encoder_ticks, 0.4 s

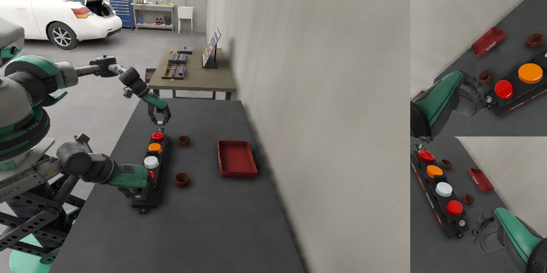R joints 107 71 -90 114 85 -58 15, 529 -218 108, 1 0 -100, 86 50 1, 16, tips 15 33 124, 25 64 125, 5 64 125, -10 41 58, -21 40 53. L joints 94 59 -76 119 59 -80 60, 530 175 107, 0 0 -100, -100 0 0, 16, tips 16 -32 124, 24 -64 125, 5 -63 125, -10 -40 59, -21 -39 54. Torso joints 199. Base. Camera 690 -605 596, 5 81 -58, 100 -2 5
3261,2850,1021,3342,3012,1388,2224,16,15,33,124,25,64,125,5,64,125,-10,41,58,-21,40,53,3121,2716,1179,3401,2725,1136,2731,16,16,-32,124,24,-64,125,5,-63,125,-10,-40,59,-21,-39,54,199,0,0,2048

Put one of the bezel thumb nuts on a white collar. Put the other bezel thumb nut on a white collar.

3250,2784,1022,3308,3085,1408,2096,1,18,58,114,22,51,120,5,51,119,-10,41,57,-21,41,51,3117,2706,1176,3400,2718,1136,2740,1,17,-53,117,22,-53,122,5,-52,121,-10,-41,57,-21,-40,52,200,0,0,2048
